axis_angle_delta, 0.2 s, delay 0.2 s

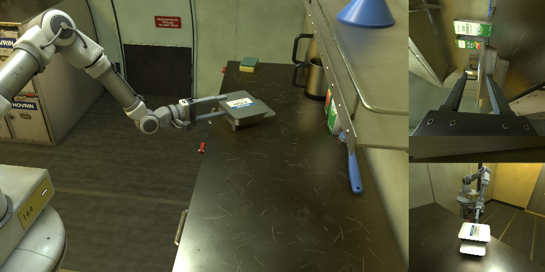R 468 543 75, 85 53 0, 0 0 -100, 45. Camera 565 -425 614, -13 82 -56, 99 16 0

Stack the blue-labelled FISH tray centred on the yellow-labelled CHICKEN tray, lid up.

position: 2.1 1.4 0.0; rotation: -0.51 0.86 -0.01 0.1
